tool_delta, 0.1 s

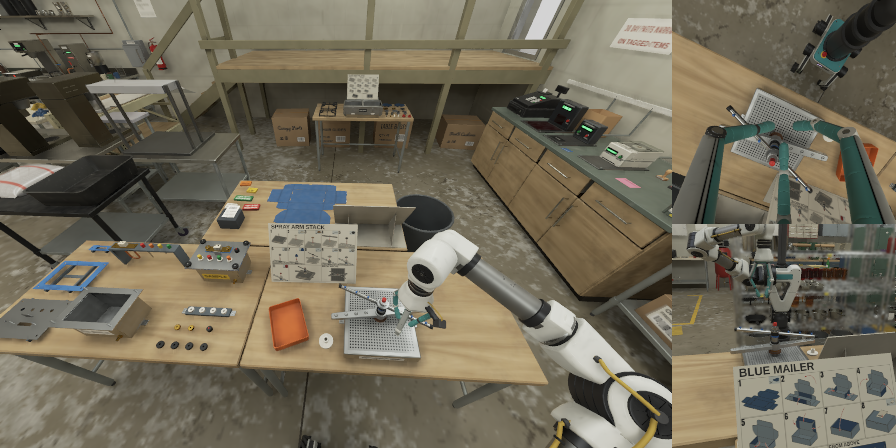R 196 675 285, 0 100 0, -99 0 12, 32, tips 0 -23 200, 19 11 200, -19 11 200. Base. Camera 981, 0 69 73, 100 1 0

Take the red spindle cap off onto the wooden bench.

R501501499500500500500t500500500i500500500m500500500 B548500512
